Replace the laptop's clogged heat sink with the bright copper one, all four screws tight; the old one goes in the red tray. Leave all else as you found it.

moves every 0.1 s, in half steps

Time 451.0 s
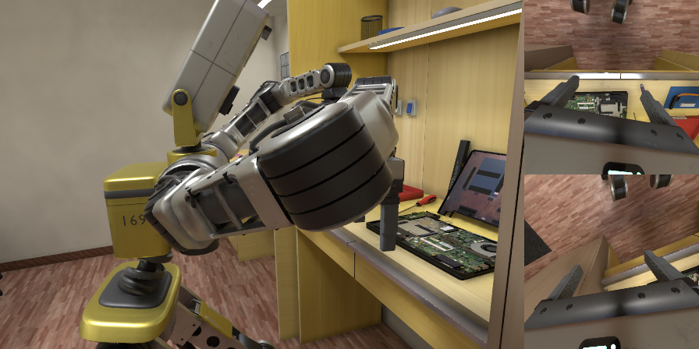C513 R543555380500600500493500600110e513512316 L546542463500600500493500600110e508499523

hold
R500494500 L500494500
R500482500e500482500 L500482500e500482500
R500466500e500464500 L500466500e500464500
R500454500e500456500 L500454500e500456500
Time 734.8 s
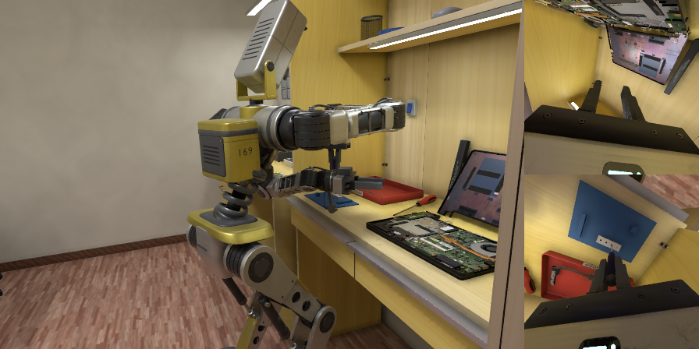C513 R568569572501600500418501558013e595516505 L584563485590500457543500590036e502582570

hold
R500500498
hold
hold
hold
hold
R498500500
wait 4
R500502500
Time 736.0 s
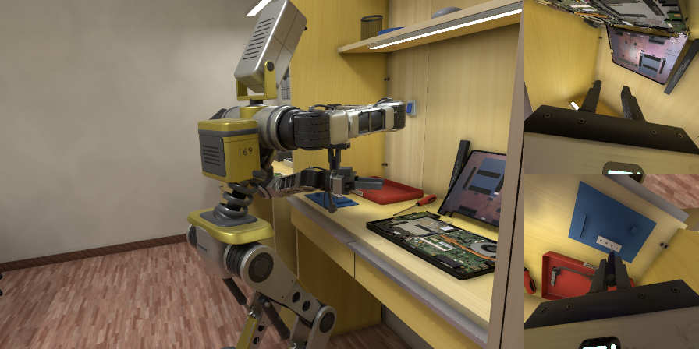C513 R568569571501600500418501558013e595516505 L585563485590500457543500590036e502582570

R500508500
R500512500
R500508500
hold
hold
R500502500e500492498
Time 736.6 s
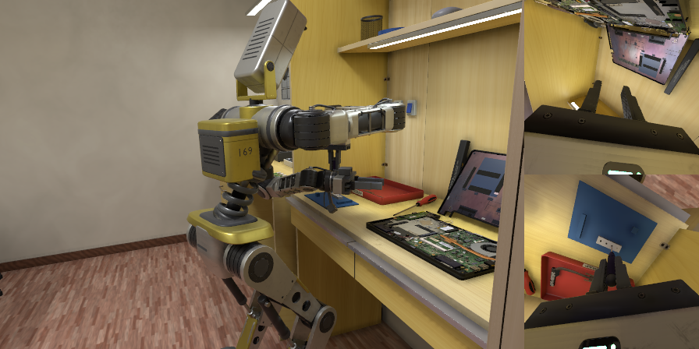C513 R568570571501600500418501558013e595517505 L584563485590500457543500590036e502582570

R500498500
R500492500
R500488500
R502482500
R502478500
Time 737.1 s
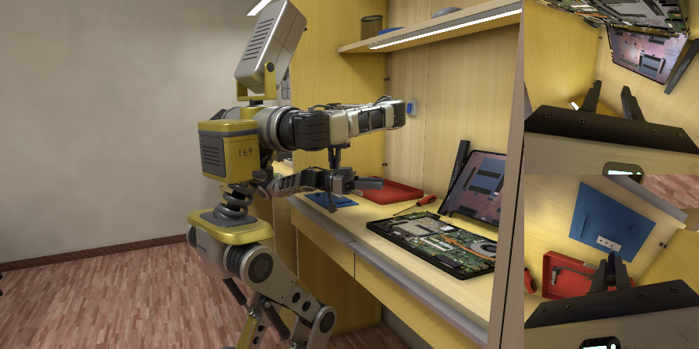C513 R568569571501600500418501558013e595515505 L584563485590500457543500590036e502582570

R500478500
R498482500
R500490502
hold
hold
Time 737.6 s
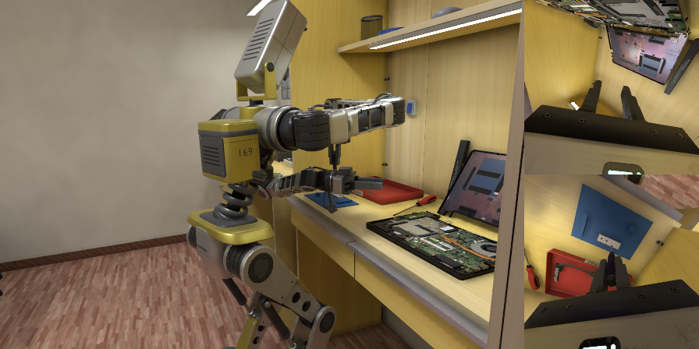C513 R568564571501600500418501558013e595513505 L584563485590500457543500590036e502582570

hold
R505488485500474500500
R514478466500450502500
R524478436500444502500
R534484409500442500500
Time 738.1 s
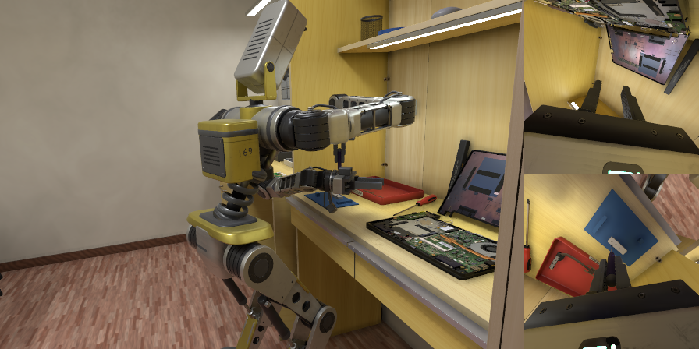C513 R571561564500600500405500532013e599512498 L584563485590500457543500590036e502582570

R540490390500442500500e540496392
R544498383500442500500
R545500381498442500500
R545502379498442500500
R545500381498442500500
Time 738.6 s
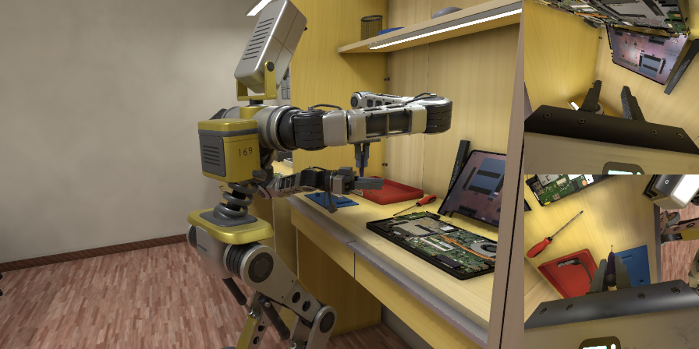C513 R584560529500600501404501471013e607514464 L585563485590500457543500590036e502582570

R545500381498444500500
R547500381498444502500
R547502379498442502500
R545500381498442500500
R545500381498442500500
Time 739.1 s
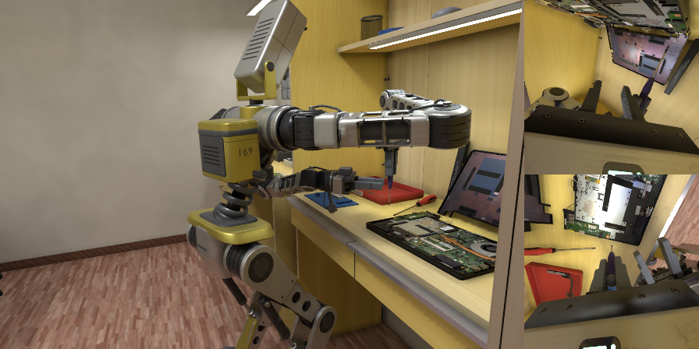C513 R595560499500600500429500429013e597518428 L585563485590500457543500590036e502582570

R544500383500440500500
R545500381500440500500
R545500381498442498500
R544500383498442498500
R543502387500440500500e431504450
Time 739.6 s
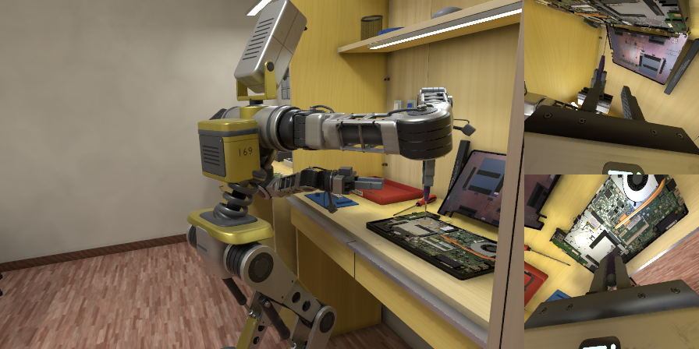C513 R608560463500600500482500402013e574518403 L584563485590500457543500590036e502582570

R541506396500440500500e441506462
R532522419498442500500e457504474
R521536443498442500500e471502483
R514536466500440500500e482502490
R509526479500444498500e489500495
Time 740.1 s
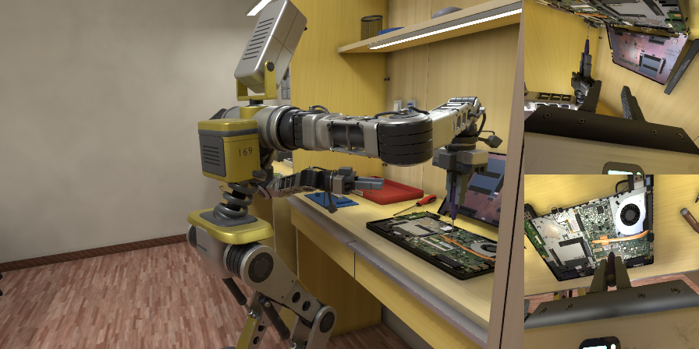C513 R615566446499600500532501405013e563519397 L585563485590500457543500590036e502582570

R504514491500466498500
hold
hold
hold
R500500502500488500500
R500500502500478500500
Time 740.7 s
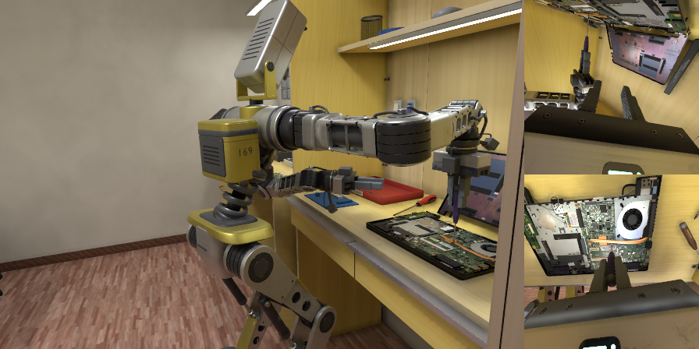C513 R615568445500600500549500413013e562519397 L585563485590500457543500590036e502582570

R500500500500484500500
hold
hold
hold
R498500500
hold
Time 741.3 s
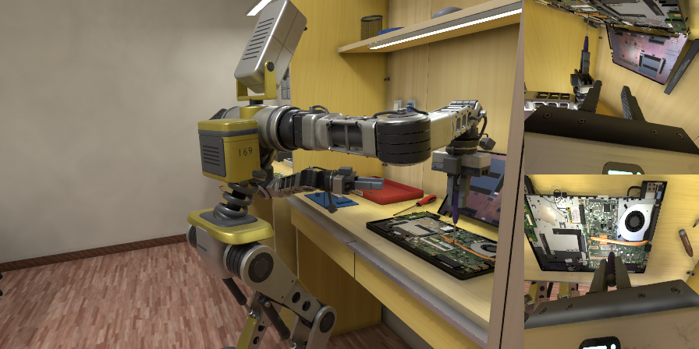C513 R615568445500600500555500416013e562519397 L585563485590500457543500590036e502582570

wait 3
R502502498
hold
R500500500
hold
hold
R500506500
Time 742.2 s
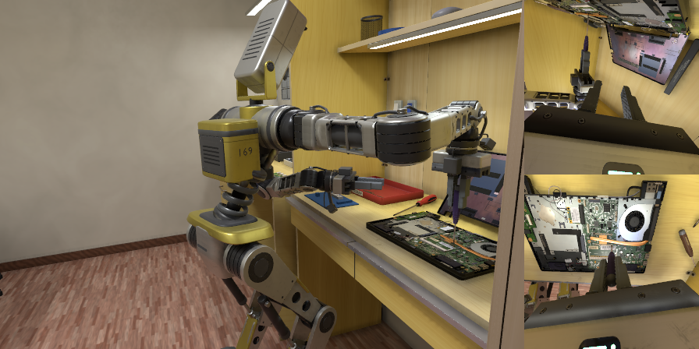C513 R615568445500600500555500416013e562519397 L585563485590500457543500590036e502582570

R500512500
R500510500
hold
hold
R500506498500550500500
R500508498500600500500
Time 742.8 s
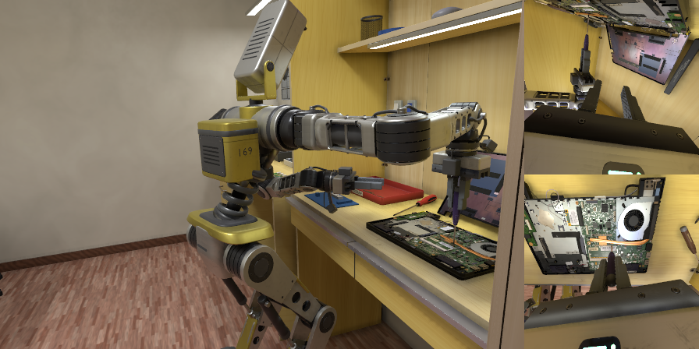C513 R615569445500600500542500409013e561518397 L584563485590500457543500590036e502582570

R500508498500618502500e500502498
R500508498500618502500e500504500
R498508498500618500500e500504500
R498508498500620500500e498502500
R498506498500620502500
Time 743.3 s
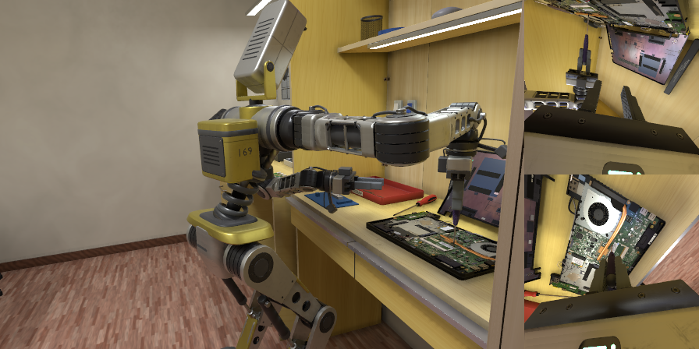C513 R615569445501600500437501422013e561519396 L584563485590500457543500590036e502582570

R498506500500620502500
R498506500500620500500
R498506500500618500500e498502498
R498506500500618500500
R498506500500620502500
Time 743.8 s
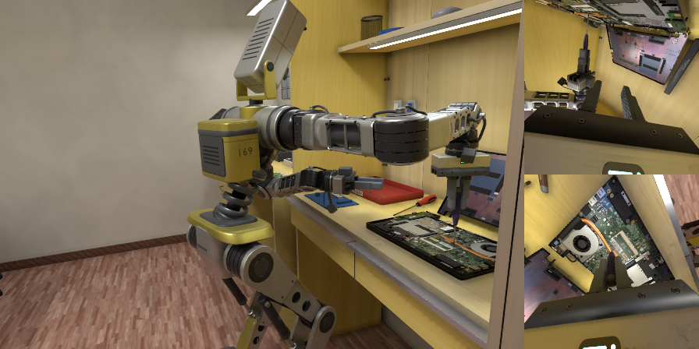C513 R615569444501600500403501523013e561518396 L584563485590500457543500590036e502582570

R498506500500620500500e502500500
R498506500500620500500
R500506500500620500500
R500506500500620500500e502500500
R500506500500618500500
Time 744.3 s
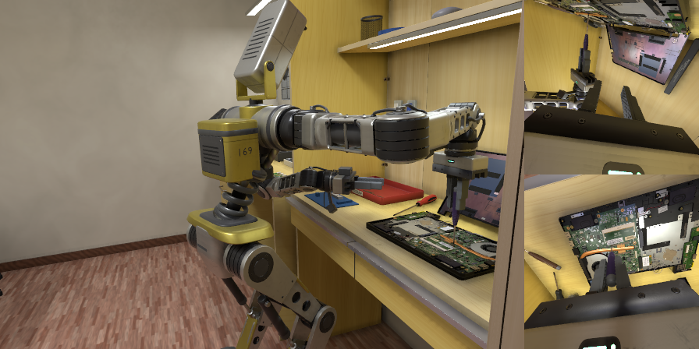C513 R614569445500600500479500598013e561518396 L584563485590500457543500590036e502582570

R500506500500618500500
R500506500500620500500e504504501
R502506500500620500500
R502506500500620500500
R502506500500620500500
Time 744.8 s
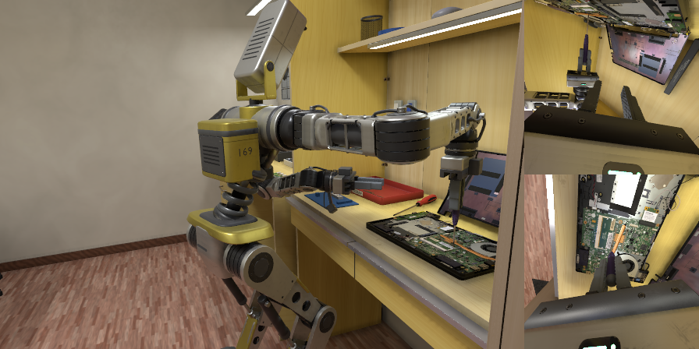C513 R615569445500600500579500562013e561518397 L584563485590500457543500590036e502582570

R502506500500620500500e502500500
R502506500500618500500
R502506498500618500500
R502506498500612500500e502502500
R500506498500570500500
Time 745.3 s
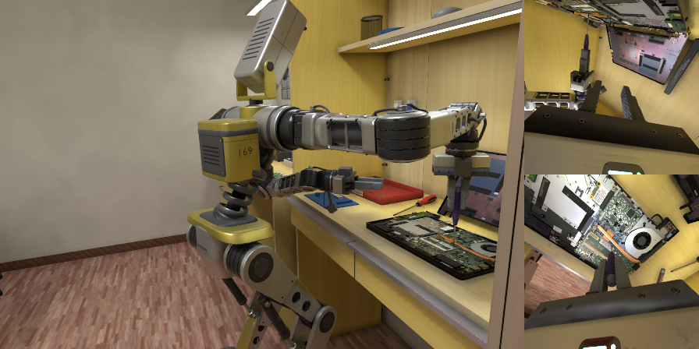C513 R615569445500600500591500458013e562518397 L584563485590500457543500590036e502582570

R500506500500526500500
R500500500
R500496500500492500500
R500496500500450500500
R498496500498406500500
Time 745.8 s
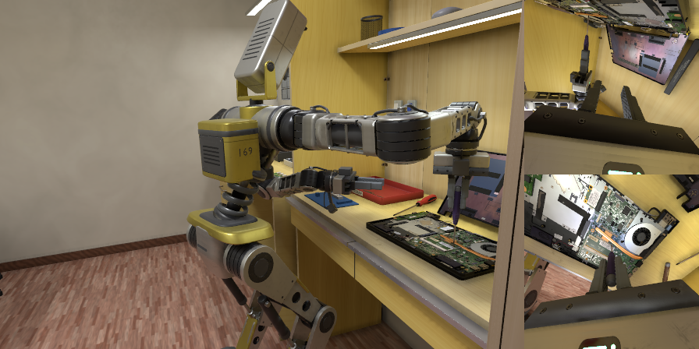C513 R615569445500600500593500463013e562518397 L585563485590500457543500590036e502582570

R498500500498386500500e500504498
R498500500500382500500
R500500500500382500500
R498500500500382500500
R500500500500382500500e500506498
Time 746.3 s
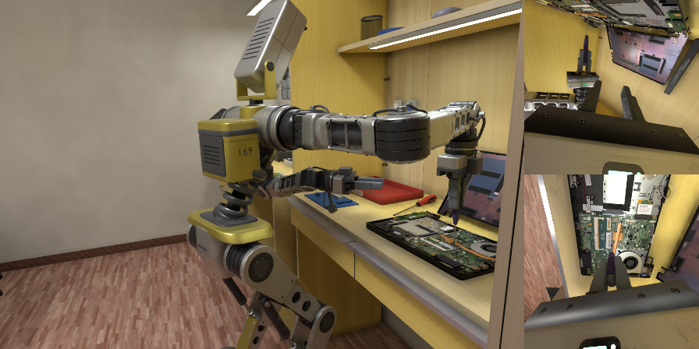C513 R615569445500600500582500557013e561518396 L584563485590500457543500590036e502582570

R500500498500382502500
R500500498500382500500
R498500500500382500500
R500500498500382500500e500504498
R500500498500382500500
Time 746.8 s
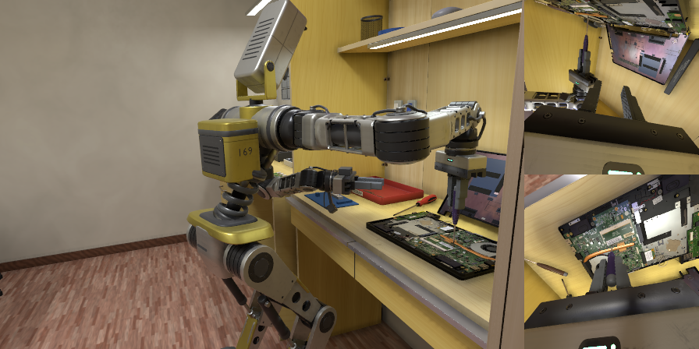C513 R615569445500600500473500596013e561518396 L584563485590500457543500590036e502582570

R500500500500382500500
R500500500500382500500
R502500498500382500500e502504498
R502500498500382500500
R502500500500382498500
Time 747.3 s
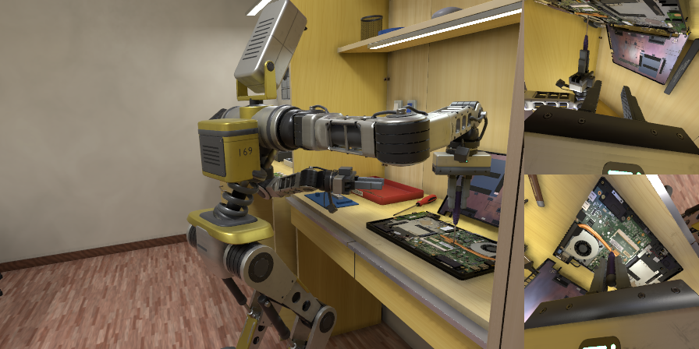C513 R615569444500600500401500517013e561518396 L585563485590500457543500590036e502582570

R502500500500382498500
R500500500500382500500e502504498
R500500500500382500500
R502500502500382500500
R500500502500382500500e502502498
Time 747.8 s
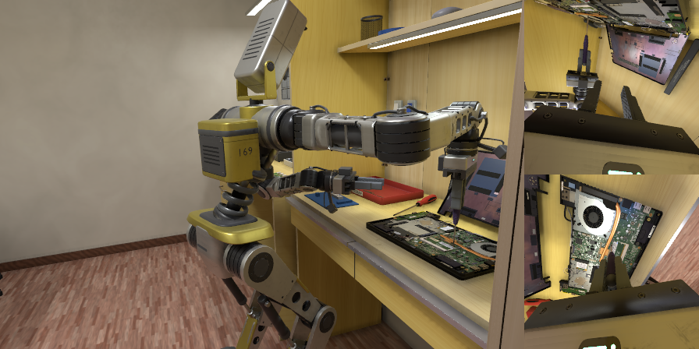C513 R615569445500600500442500419013e561518397 L584563485590500457543500590036e502582570

R500500500500382500500
R500500500500382498500
R500500502500382500500e502502498
R500500502500392500500
R502506500500432500500
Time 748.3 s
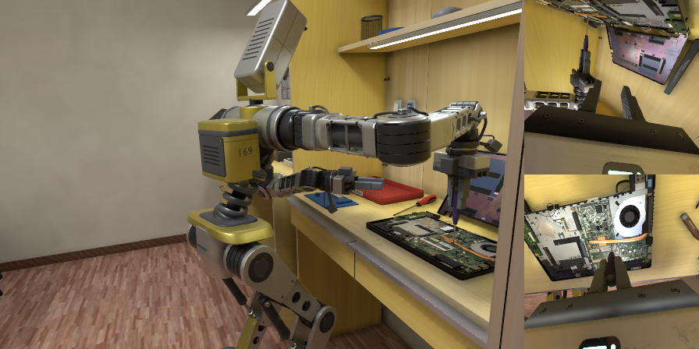C513 R615569445500600500546500411013e562519397 L585563485590500457543500590036e502582570

R500510500500476500500
hold
R500506500
hold
hold
R500508500500550500500
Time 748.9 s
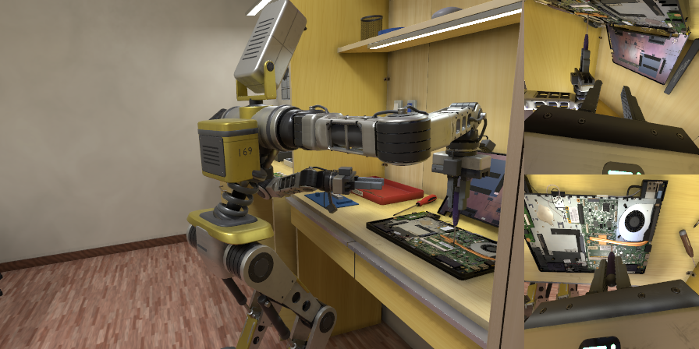C513 R615569445500600500555500417013e562519397 L584563485590500457543500590036e502582570

R500508500500600500500e498502498
R498508498500618500500e497504497
R498508498500620500500e496502499
R498508500500622500500e497500497
R500508500500622500500e498500500
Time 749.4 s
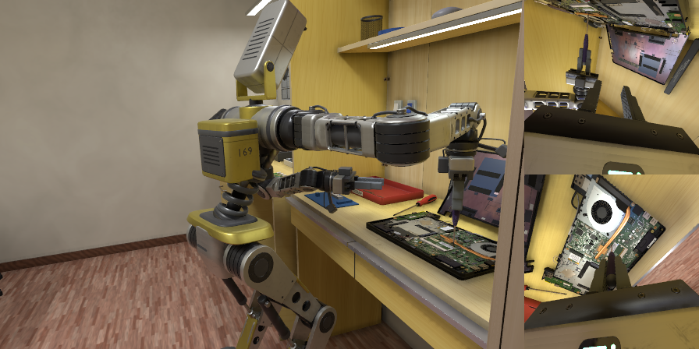C513 R615569445500600500456500410013e561519397 L584563485590500457543500590036e502582570

R500508500500620500500e498500498
R500508500500620500500e498500500
R498508500500620500500e498500500
R498508500500620500500e498500500
R500508500502620500500e498500498
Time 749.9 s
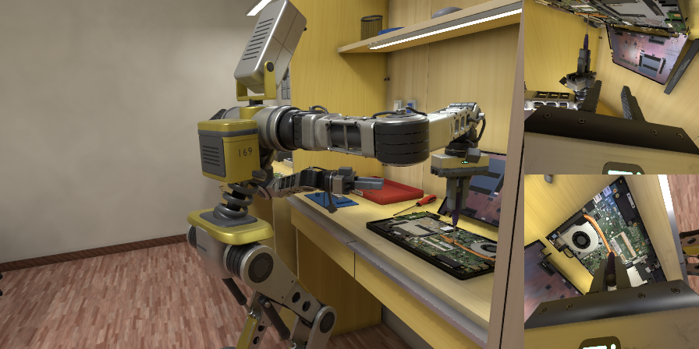C513 R615569445500600500401500511013e561519396 L584563485590500457543500590036e502582570

R500508500502620500500e500498502
R500508502500622500500e500498500
R500508502500622500500
R500508502500620500500
R500506500502620500500
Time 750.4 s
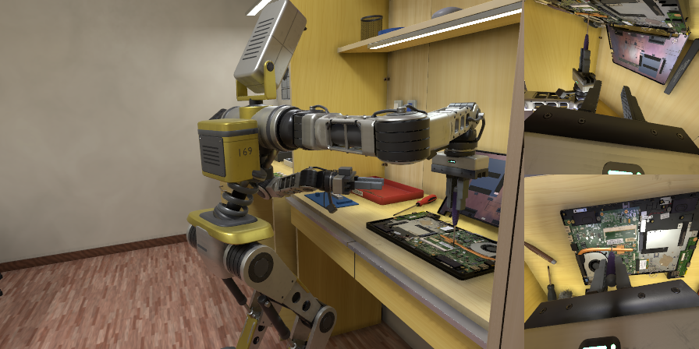C513 R615569445500600500467501594013e561518397 L584563485590500457543500590036e502582570

R500506500502620500500e500504498
R500508500500620500500
R502506502500620500500
R502506500500620500500
R502506500502622500500e500504498
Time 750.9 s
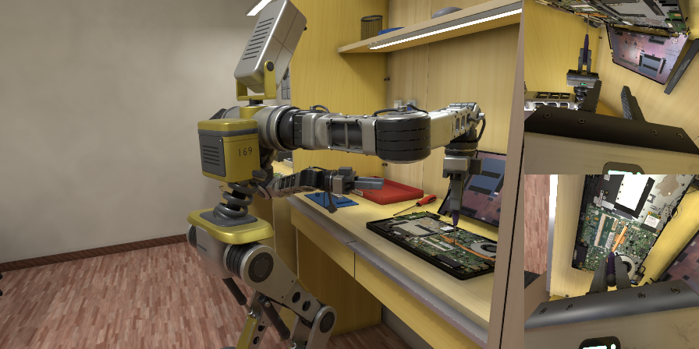C513 R615569445500600500571500571013e562518397 L584563485590500457543500590036e502582570

R500506500500622500500
R500506500500620500500
R500506500500620500500
R500506498502620500500e498504498
R500506498502612500500
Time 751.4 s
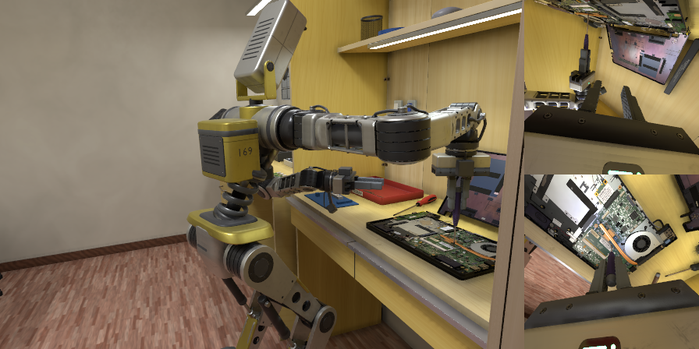C513 R615569445500600500595500468013e562518397 L584563485590500457543500590036e502582570

R500506500500572500500
hold
R500502500500506500500
R500496500500494500500
R500496500500452500500
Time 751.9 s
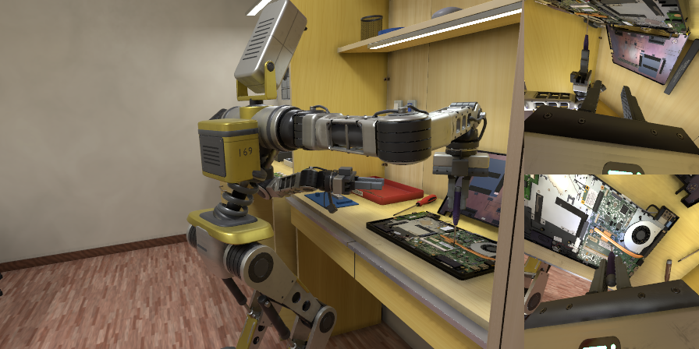C513 R615569445500600500589500455013e562518397 L585563485590500457543500590036e502582570

R498498502500406500500
R498500502500388500500e498502498
R498500500500384500500
R500498498500382500500
R498500500500382502500e500504498
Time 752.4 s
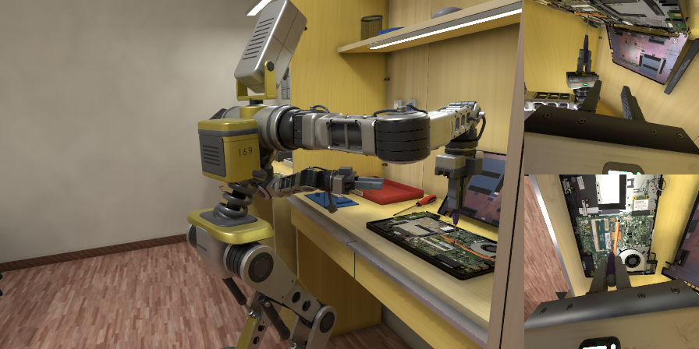C513 R615569445500600500582500557013e561518397 L584563485590500457543500590036e502582570

R498500500500382500500
R500500500500382500500
R500500498500382500500
R500500498500382500500e500504498
R500500498500382500500
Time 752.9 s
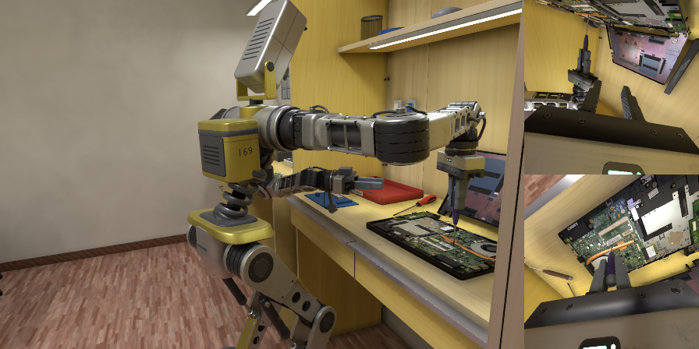C513 R615569445500600500484500599013e561518396 L585563485590500457543500590036e502582570

R500500500500382500500
R500500500500382500500e502502500
R500500498500382500500
R502500498500382500500
R502500500500382500500e504502499
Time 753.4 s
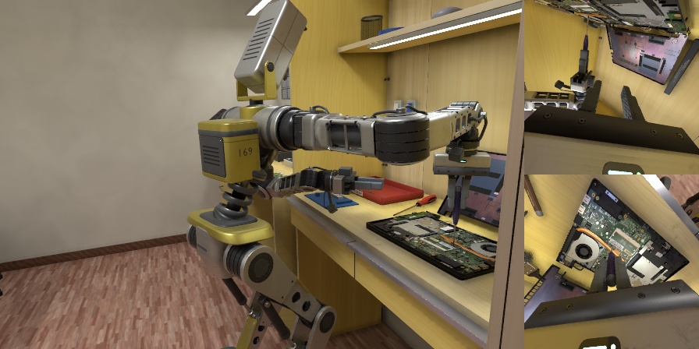C513 R615569444500600500404500528013e561518396 L584563485590500457543500590036e502582570

R502500500500382500500
R502500500500382498500
R500500500500382498500e500502498
R500500500500382500500
R500500500500382500500
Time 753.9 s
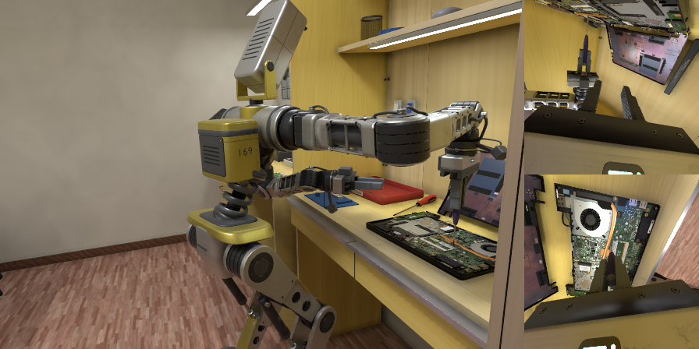C513 R615569444500600500433500426013e561519397 L585563485590500457543500590036e502582570

R500500502500382500500e504500501
R500500502500382500500
R502500502500382500500
R502500500500382498500e500502498
R500500500500390498500
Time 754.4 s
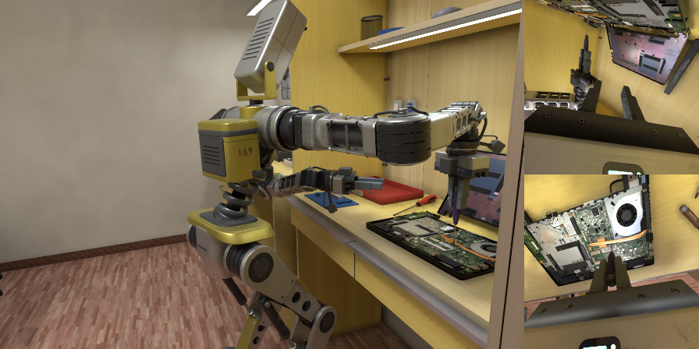C513 R615569445500600500537500407013e562519397 L585563485590500457543500590036e502582570

R498506500500432500500
R500510500500476502500
R500508500
hold
hold
R500508500500550500500
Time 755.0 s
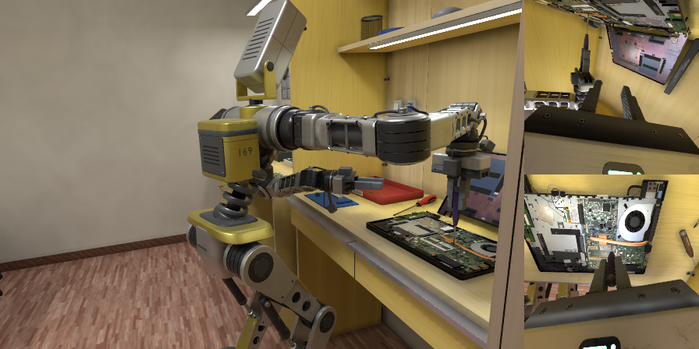C513 R615569445500600500555500417013e562518397 L584563485590500457543500590036e502582570

R500508500500600500500e498504498
R500508498500618500500e497504497
R500506498500620500500e497502497
R498506498500622500500
R498508500500622500500
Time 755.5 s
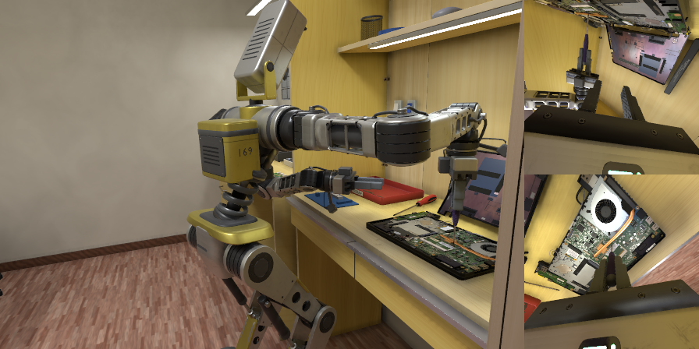C513 R615569445500600500456500410013e561519397 L584563485590500457543500590036e502582570

R498506500500620500500e498500498
R498506500500620500500
R498506500500620500500
R498506500500620500500e498502498
R500506500502622500500
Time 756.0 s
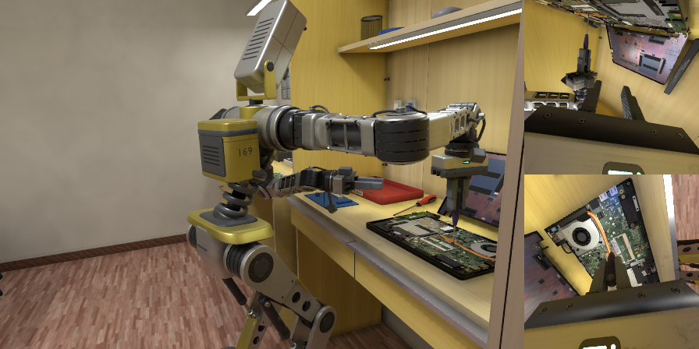C513 R615569445501600500400501500013e561518396 L584563485590500457543500590036e502582570

R500506500502622500500
R500506502500620500500e500500498
R500506502500620500500
R500506500502620500500e500504498
R500506500502620500500
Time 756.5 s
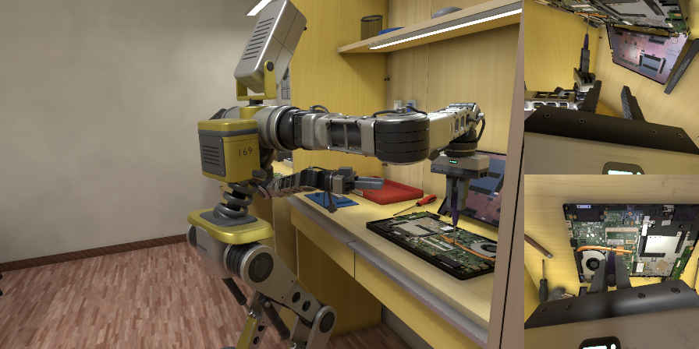C513 R615569445500600500457500590013e561519396 L584563485590500457543500590036e502582570

R500506502500620500500
R500506502500620500500
R500506500500620500500e502504498
R502506500502622500500
R502506500502622500500
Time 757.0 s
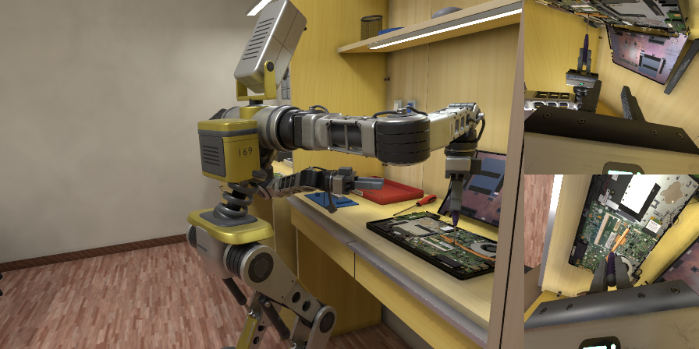C513 R615569445500600500563500578013e561519397 L584563485590500457543500590036e502582570

R502506500500620500500
R502506500500620500500e500502498
R500506500500620500500
R500506500500620500500
R500506500500612500500e498500498
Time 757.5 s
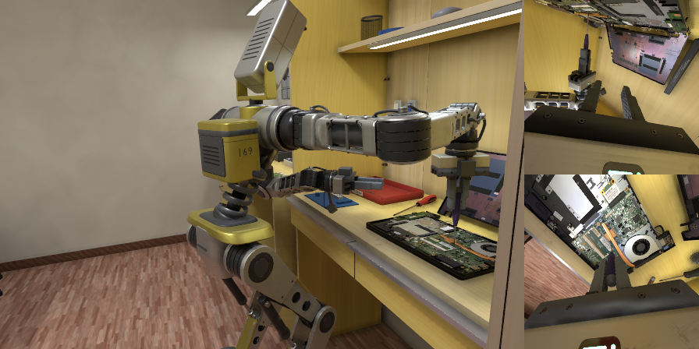C513 R615569445500600500599500489013e562518397 L584563485590500457543500590036e502582570

R500506500502572500500
hold
R500500500500506500500
R500496500500494500500
R500496500500452500500
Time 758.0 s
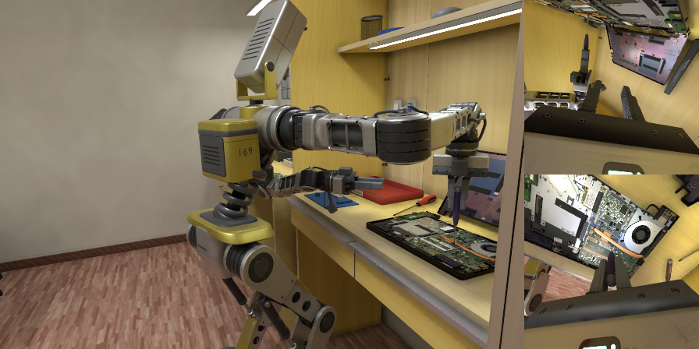C513 R615569445500600500587500451013e562518397 L585563485590500457543500590036e502582570

R498498500500408500500
R498500502500388500500e500504498
R498498500500382500500
R500498500500382500500
R500500500500382500500e500502498
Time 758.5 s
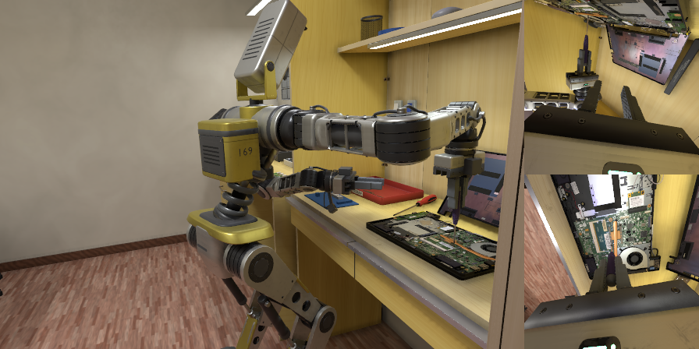C513 R615569445500600500588500547013e561518397 L584563485590500457543500590036e502582570

R500502500500382500500
R498500500500382500500
R498500500500382500500e500502498
R500500498500382500500
R500500498500382500500
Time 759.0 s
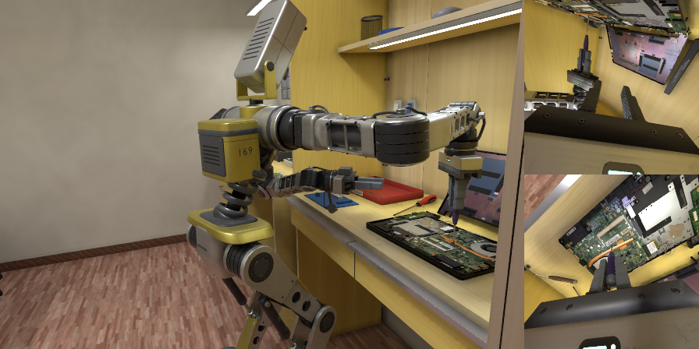C513 R615569445500600500495500600013e561519396 L585563485590500457543500590036e502582570

R500500498498382500500e502502498
R500500498498382500500
R500500500500382500500
R500500500500382500500e502502498
R502500500500382500500
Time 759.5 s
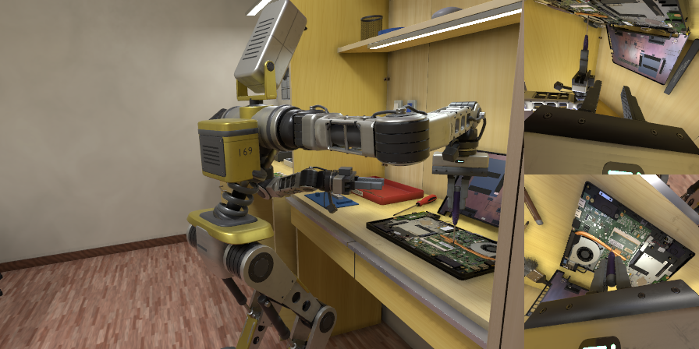C513 R615569445500600500408500539013e561519396 L584563485590500457543500590036e502582570

R502500500500382500500
R502500500500382500500e502500498
R502500500500382500500
R502500500500382500500
R500500500500382500500e500502498
